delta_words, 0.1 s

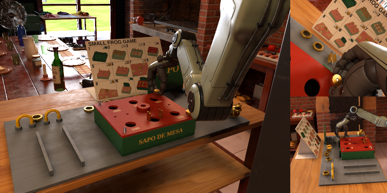R 67 410 1037, 1 100 0, -54 1 84, 30, tips 19 32 148, 31 81 150, 8 81 150, -13 49 79. Base. Camera 522, 1 39 92, 100 -3 0

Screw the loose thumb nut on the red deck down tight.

R away 1 ccw 18 tipleft 1 close 1t500500500i500500500m500500500r500500500
